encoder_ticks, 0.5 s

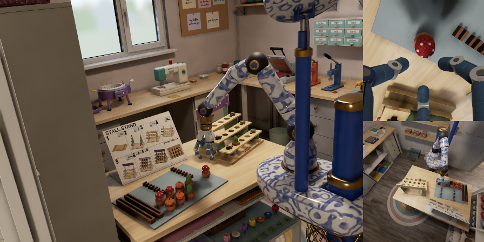R joints -24 26 7 111 -6 40 26, 443 228 924, 8 0 -100, 98 16 8, 46, tips 0 -31 147, 27 15 146, -27 15 147. Torso joints 536. Base. Camera -786 1147 1661, 79 -51 -33, -57 -82 -10
1771,2346,2122,3307,1976,2499,2339,46,0,-31,147,27,15,146,-27,15,147,536,0,0,2048

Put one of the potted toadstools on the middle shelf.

1752,2382,2122,3313,1969,2454,2364,47,0,-32,147,27,15,146,-27,15,147,536,0,0,2048
